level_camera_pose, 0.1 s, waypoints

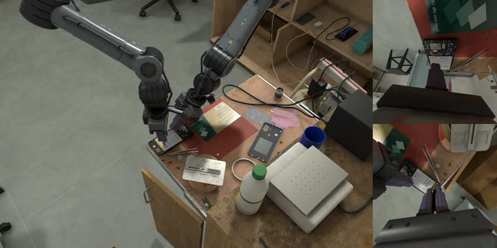R -86 845 584, 5 100 -1, -6 0 -100, 11. L -51 899 661, -52 83 -21, 38 0 -93, 0. Camera 1696, -1 80 60, 100 1 0
R479711396505600499494500400011 L487725415448583479538500407000

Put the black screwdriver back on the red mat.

R487708401522598503501502400000 L502715418447582479537500407026
